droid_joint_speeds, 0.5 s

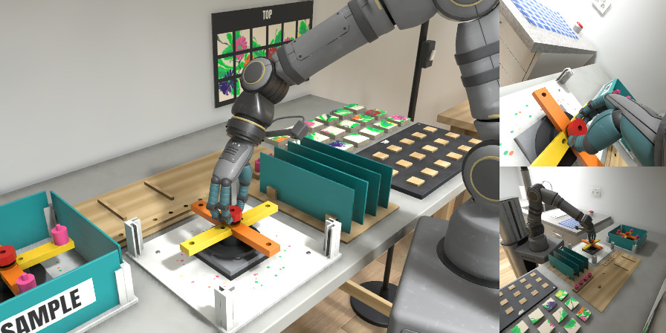R joints 25 18 33 110 35 49 -94, 442 134 82, -1 -1 -100, 21 98 -1, 25, tips 12 20 104, 20 57 105, 6 58 105. Torso joints 525. Base. Camera 133 714 478, 39 -81 -43, -90 -43 0

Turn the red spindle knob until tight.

[-0.29, -0.35, -0.07, 0.37, -0.54, -0.76, 1.77, 0.88, 0.000, 0.000, 0.000, 0.000, 0.000, 0.000, -0.001, -0.002, 0.000, 0.000, 0.000, 0.000, 0.000]
